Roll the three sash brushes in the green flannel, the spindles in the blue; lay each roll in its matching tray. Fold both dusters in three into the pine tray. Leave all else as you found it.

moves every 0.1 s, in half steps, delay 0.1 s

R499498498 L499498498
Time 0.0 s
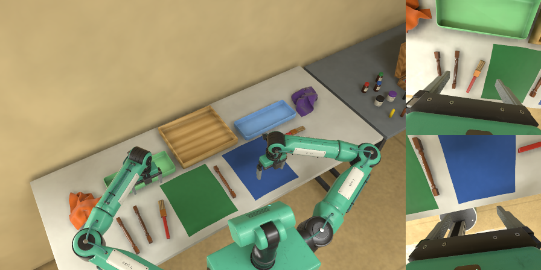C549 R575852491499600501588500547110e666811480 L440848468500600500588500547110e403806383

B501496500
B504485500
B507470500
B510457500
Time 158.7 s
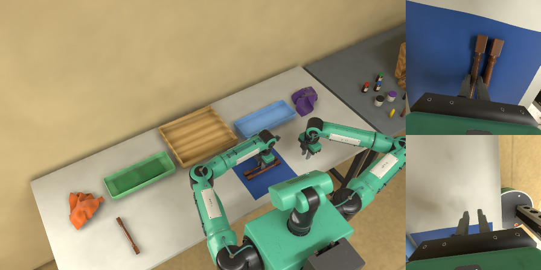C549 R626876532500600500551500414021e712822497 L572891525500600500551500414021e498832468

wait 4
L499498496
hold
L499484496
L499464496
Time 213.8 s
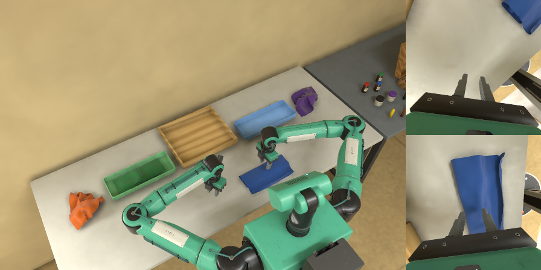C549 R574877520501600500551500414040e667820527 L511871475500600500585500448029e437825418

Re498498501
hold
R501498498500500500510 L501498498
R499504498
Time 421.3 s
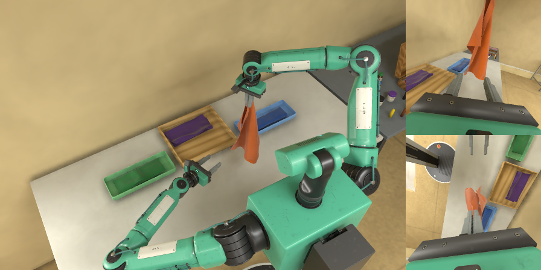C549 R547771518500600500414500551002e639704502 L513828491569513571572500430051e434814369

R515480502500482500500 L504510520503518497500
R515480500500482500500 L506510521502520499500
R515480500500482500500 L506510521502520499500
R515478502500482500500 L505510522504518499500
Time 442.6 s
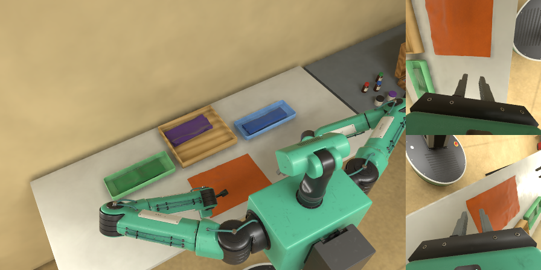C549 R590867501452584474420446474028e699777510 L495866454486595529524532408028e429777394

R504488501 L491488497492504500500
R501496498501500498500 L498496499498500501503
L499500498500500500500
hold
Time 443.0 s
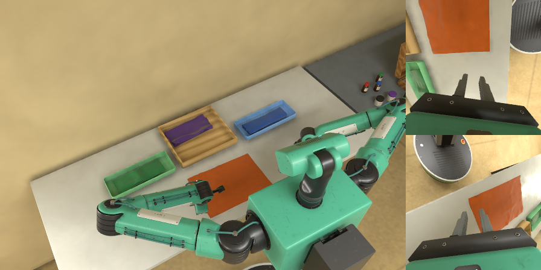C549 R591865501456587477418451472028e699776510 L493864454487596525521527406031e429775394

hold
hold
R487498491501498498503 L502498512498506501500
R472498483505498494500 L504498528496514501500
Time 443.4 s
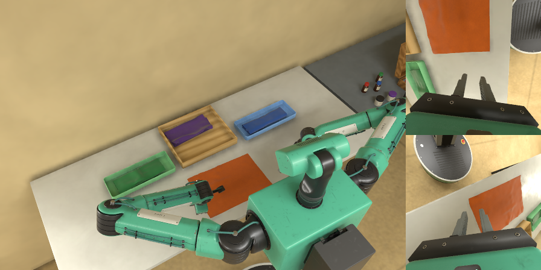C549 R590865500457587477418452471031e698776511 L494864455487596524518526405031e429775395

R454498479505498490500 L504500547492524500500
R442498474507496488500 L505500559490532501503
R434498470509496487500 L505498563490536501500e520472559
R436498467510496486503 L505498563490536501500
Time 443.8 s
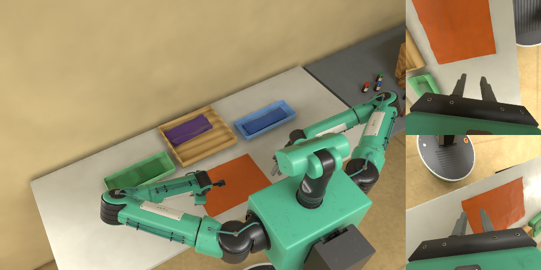C549 R579865496464591480415459467031e681775521 L494865466491598520499520402034e432770405

R438498467510496486500e389494548 L505498563490534501500
R438498469509496487500e387494541 L507498563490534501500
R435498472509498487500e385494533 L505498565490534501500
R435498472509498487500 L507500563490534501503
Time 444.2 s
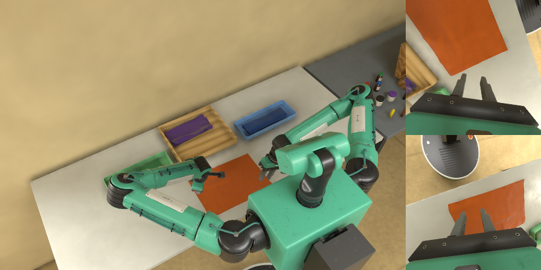C549 R563865489475596486412472463034e658774529 L495865482495599513471511405034e437766417

R436498469509496487500 L508502560490536501500
R438500469509496487504e383494508 L509506558490536501500
R438506469510496486500e380492503 L511514557490536501500
R439514471510496486500 L514522552492534502500
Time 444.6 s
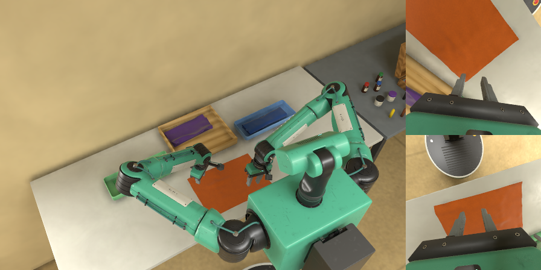C549 R550866482486599492411484458038e632773531 L497867495497600506447503415037e444767428

R442526474509496489500 L517530549494534502500
R446534475507496489500 L523538547496536499500
R453544475506496492500 L526544544498536499500
R455550476506496492500e418534477 L527548542498536499500
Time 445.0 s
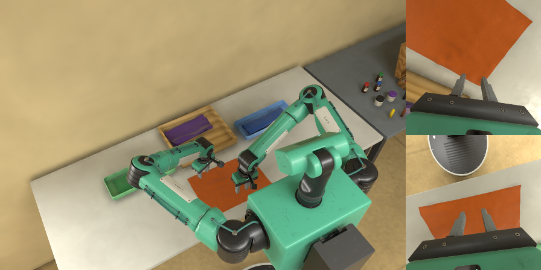C549 R539873478493600496411492456038e612778528 L501875504498600503429501429037e451774438

R459554477506496492500e423532475 L525550540496536499500
R460550479506498492500 L524548539496536499500
R468542483504498493500 L520540532498530499500
R477530486503498495500 L515528523500520500500
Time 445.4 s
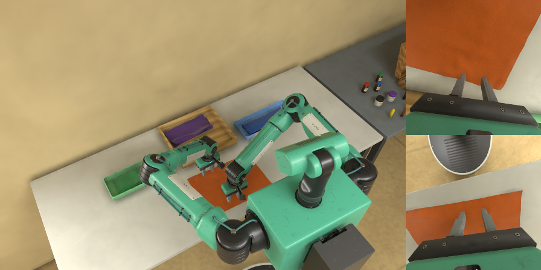C549 R530885473500600499411500453038e597785523 L506886513500600500413500451037e459783446

R489514493 L510514512500510500500e519512515
hold
hold
hold
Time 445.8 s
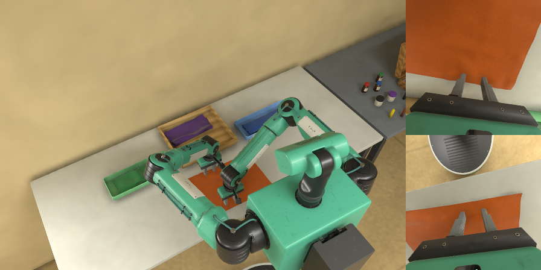C549 R529886472500600500412500453038e594786521 L507887514500600500412500453037e461784448

hold
hold
hold
R502500499
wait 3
R499508498 L501508498
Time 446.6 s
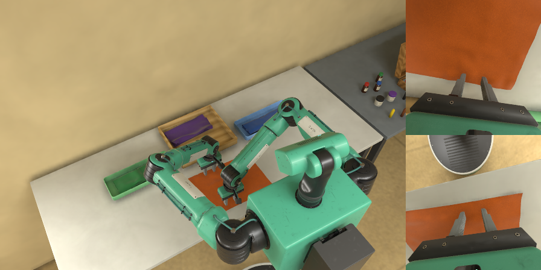C549 R529886473500600500412500453038e595787521 L507887514500600500412500453037e461784448

R497518497 L503518497
R497516497 L504514499
L504504499
hold
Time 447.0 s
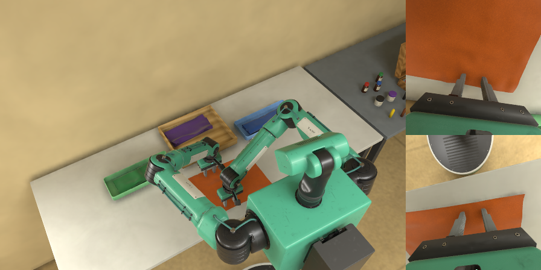C549 R528889472500600500412500453038e594789521 L507890514500600500412500453037e462786448

hold
hold
hold
R501500498
R501502498 L502502499
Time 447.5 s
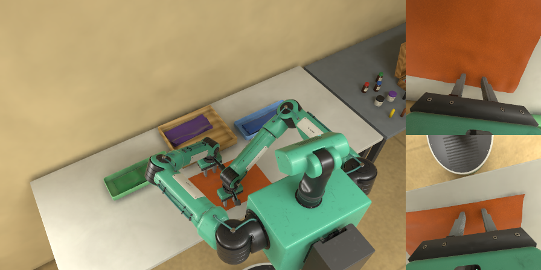C549 R529889472500600500412500453038e594789521 L507890514500600500412500453037e462786448

R501506498 L501506498
R502506499 L501506498
R502506499 L499506498
hold
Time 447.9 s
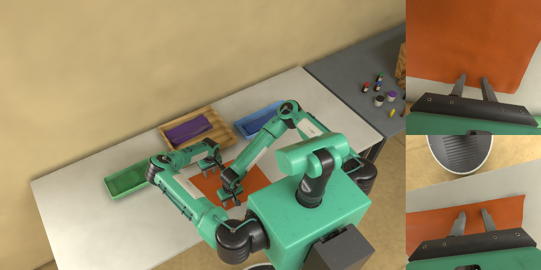C549 R528890472500600500412500453038e594789521 L507891514500600500412500453037e462787448

R502506499502500499500 L499506498
hold
R502506499502500499495 L501506498500502500496
hold
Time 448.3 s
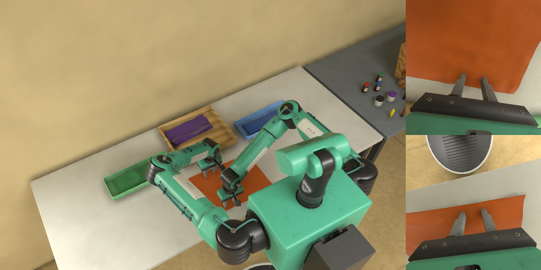C549 R528890472499600500412500453037e594789521 L507891514500600500411500454033e462787448

R504506499
hold
hold
hold
hold
L499504498
hold
hold
L501506498
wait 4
L501504498
hold
L501506498
hold
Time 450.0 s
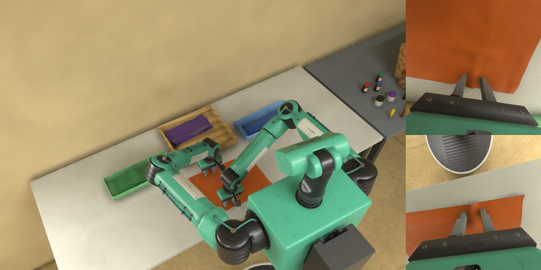C549 R528890472499600500412499453033e594789521 L507891514500600500411500454033e462787448

hold
hold
hold
hold
hold
hold
L501504498
hold
L501506498
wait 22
R504508501499500498494 L501504498500500500495
R504506499 L499506498
hold
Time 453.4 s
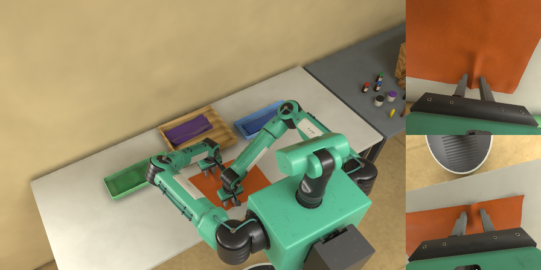C549 R528890472499600500412499453028e594789521 L507891514500600501411500454028e462787448

hold
R502506499502500499495 L499506498498498501495
hold
R504508501 L501506498500500500500
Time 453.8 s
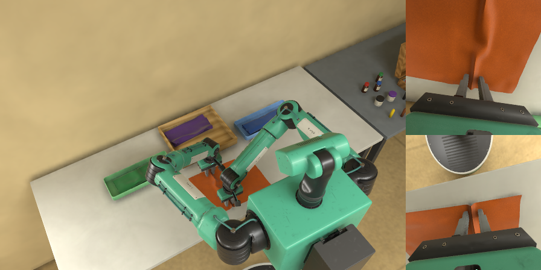C549 R528890472499600500411500453023e594789521 L507891514500600500412500453023e462787448

R504506501
hold
hold
hold
hold
L501504498
hold
L501506498
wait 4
R504508501
hold
R504506501
hold
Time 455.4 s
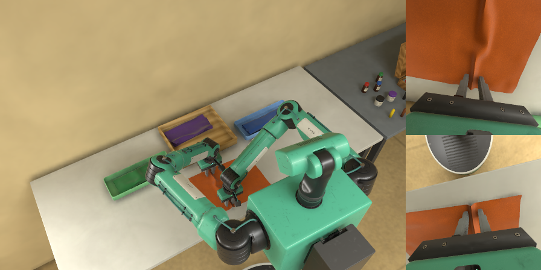C549 R528890472499600500412499453023e594789521 L507891514500600501411500454023e462787448

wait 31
R502508501499500498495 L501506498498500501495
hold
R504506501 L501506498500500500495
R504506499502500499500
hold
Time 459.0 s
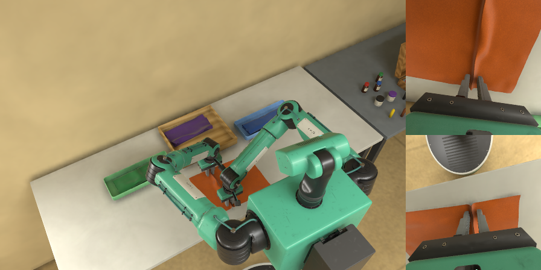C549 R528890472499600500412499453018e594790521 L507891514500600501411500454019e462787448

hold
hold
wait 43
R504506499500500500495 L499504498498500501494
L499506498
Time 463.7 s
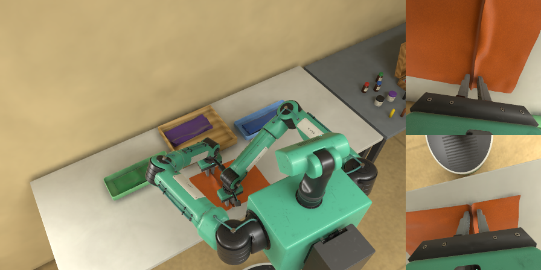C549 R528890472499600500412499453014e594790521 L507891514500600500411500454018e462787448

R504506501 L501506498
hold
R502506501501500498496 L501506498500500500497
R502506499 L501506498500500500497
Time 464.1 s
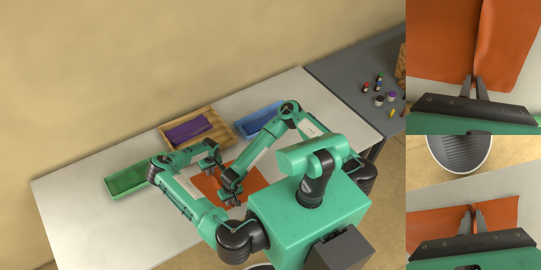C549 R528890472500600500412500453009e594790521 L507891514500600500411500454009e462787448

L499506496500500500497
hold
hold
L501506498498500501505
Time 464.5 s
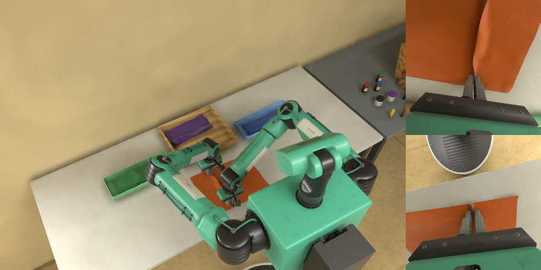C549 R528890472500600500412500453008e593790521 L507891514500600501411500454004e462787448

hold
hold
hold
hold
hold
hold
R502504499
hold
R502506499
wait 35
R502504499500500500497 L499506496500500500497
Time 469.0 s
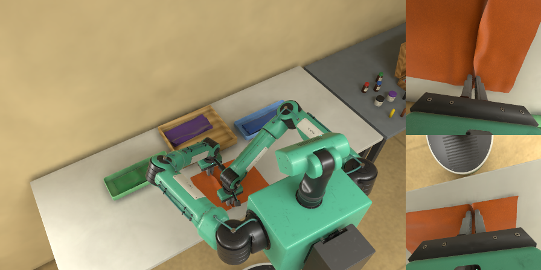C549 R528890472500600500412500453008e593790520 L507891514500600500411500454005e462787448

hold
R502506499 L501506498500500500504
R502506499500500500504
R502506499500500500495 L501506496498500501495
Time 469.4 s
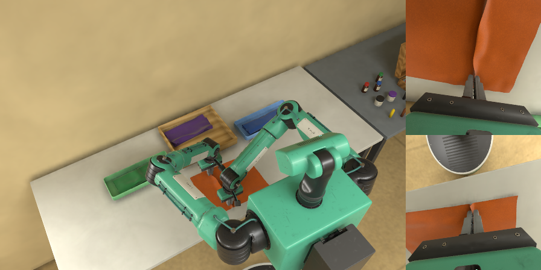C549 R529890472500600500412500453004e594790521 L507891514500600501411500454004e462787448

L499506496
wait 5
R502504499
hold
hold
R504490501 L501492498
R505474503502502499500 L504474499
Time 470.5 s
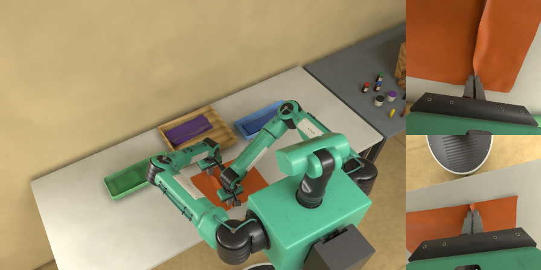C549 R529889472500600500412500453002e594789521 L507890514500600500411500454003e462787448

R507452504 L509450501
R511434503502502499500 L513432502
R514428504 L516426504e499460502
R516428505 L516426505499500498500e501460504
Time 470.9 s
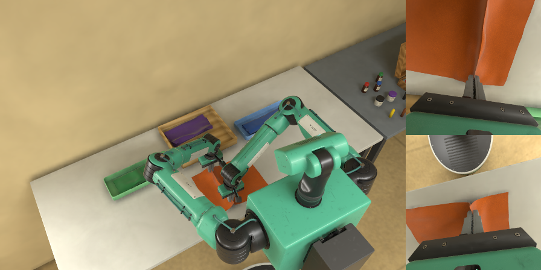C549 R530879473500600501411500455002e597781523 L509880515500600500411500454003e461780448

R517430507 L517428507e501462502
R517430507e517474507 L515430508e503466503
R519430507e528454510 L516432505e505468503
R519430509e528444508 L516428505500498500500e504464501
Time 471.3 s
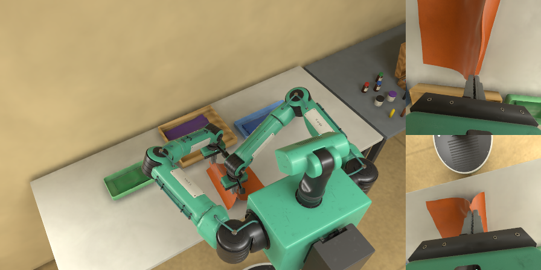C549 R533864475500600501411501454002e603772526 L512865517500600500411500454003e461771448

R519430507500496500500 L514428506500496500500
R519430507500494500500 L512430505500496500500
R517430509500494500500 L510430505500494500500
R518432511499492498500 L507432504500492500500e506464500
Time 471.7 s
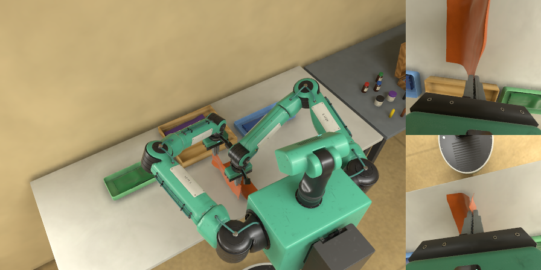C549 R538847478500600501413500451002e610761527 L515848518500600500413500451003e461764447

R518432511499490498500 L505432503500490500500
R521432514500486500500 L503430503500486500500
R522434516500482500500 L496432501500482500500
R520438519499478498500 L492436500500478500500
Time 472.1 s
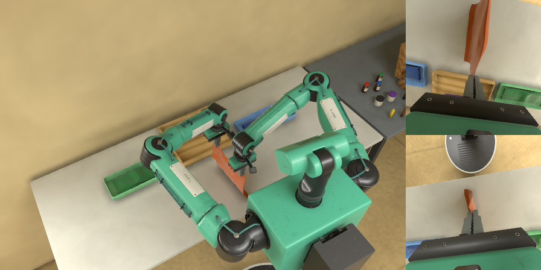C549 R542833481500600501418500443002e618753527 L515834519500600500418500443003e461756446

R517450522499476498500 L487450498500476500500
R514464525500474500500 L482464497500474500500e498480492
R510474526500474500500 L480474496500472500500e498482492
R509478529500474500500 L480478496500472500500
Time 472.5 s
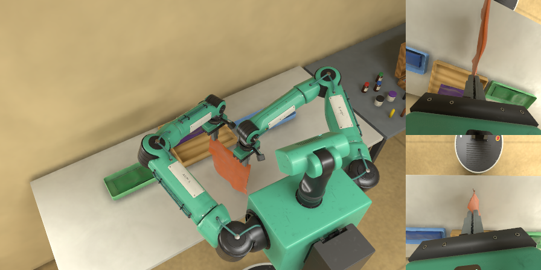C549 R545825486500600501430501429002e625750528 L511826519500600500430500428003e460751443

R509480529500472500500 L482482495500472500500
R507484529500472500500 L482482495500472500500
R507486529500474500500e519498500 L482484495500474500500
R506486532500474500500 L481486493500474500500
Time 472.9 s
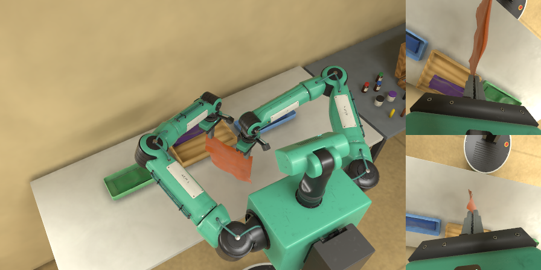C549 R546821492500600501444500417002e631750528 L508823519500600500445500417002e458749441

R504488534500472500500 L481488493500472500500
R502490533499472498500 L482490495500472500500
R500490535500474500500 L482490495500474500500e498490494
R500490535500474500500 L484492495500474500500
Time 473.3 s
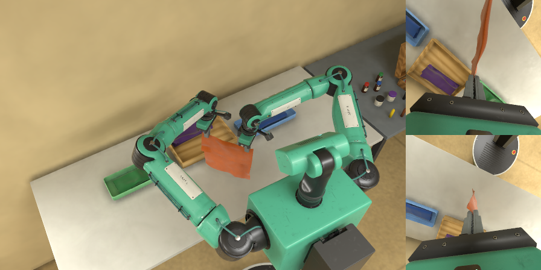C549 R547819500500600500461500408002e634750528 L504821518501600500462500407003e457747439

R498494536500472500500 L486492496501472502500
R497496537500472500500 L486496496498472501500
R495496539502474499500 L484496496500472500500
R494496542502474499500 L484498496500474500500
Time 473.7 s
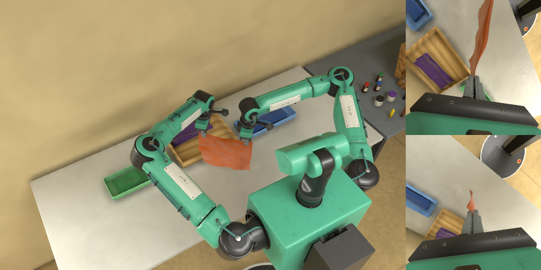C549 R546818508500600500481500402002e636752529 L500820518500600499481500402003e456746437

R492498542500472500500 L487498498500474500500
R490498543500472500500 L489498497500472500500e502496499
R488498543500472500500 L489498499500472500500
R488498541502474499500 L490496501501472502500
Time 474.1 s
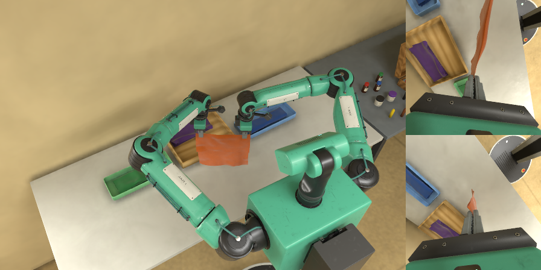C549 R544818519500600500503500400002e636754529 L497820518500600500504500400003e455745436

R486498544502474501500 L490498501502472501500
R482498545502472501500e484504501 L490498501502474499500
R481498548500472500500 L489498504502474499500
R480498550500472500500 L488498508500474500500
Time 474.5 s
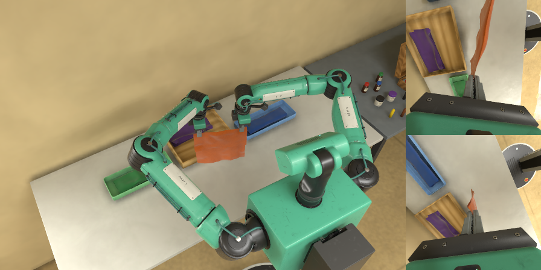C549 R540818529500600501523501403002e633755530 L495819519500600501524501403003e455744436

R477498553502474501500 L488498510500472500500
R475498556502474501500 L490498514501474502500e512498511
R471498557502476501500 L487498521502476501500e515498514
R468498560504478501500 L483500528504478501500
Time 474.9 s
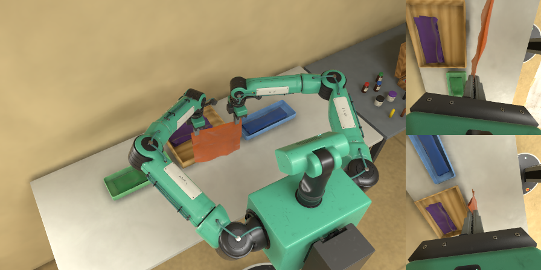C549 R535818541499600502541502409002e628757530 L492819522499600501542501409003e457744437

R466502561507482502500 L478504536507482502500
R466504561509486503500 L474506539508486506500
R472506551510490505500 L478506536508492506500
R479502536507494504500 L485502527507494504500
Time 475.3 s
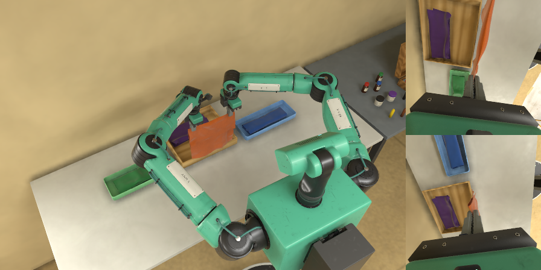C549 R528819553497600506550506413002e620760529 L487821530497600505550506414003e459746440

R490500516 L493500512
hold
R503498497501500502500
L501498498
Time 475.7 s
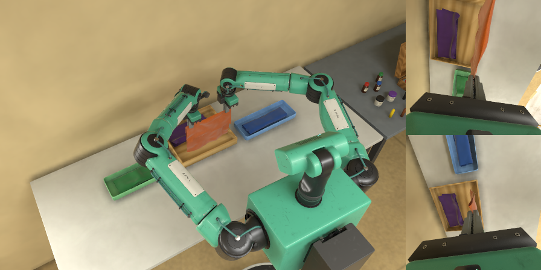C549 R526820556496600508551509415002e619760529 L486821532496600507552509415003e459747441

hold
hold
hold
hold
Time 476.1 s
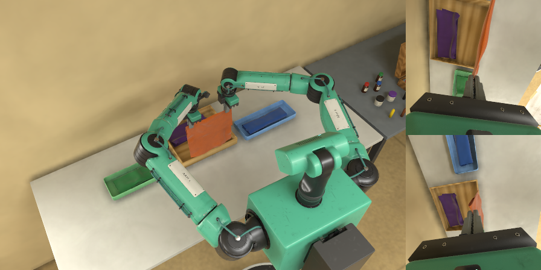C549 R526820557495600508551509415002e619760529 L486821533496600507552509415003e459747441

hold
hold
hold
hold
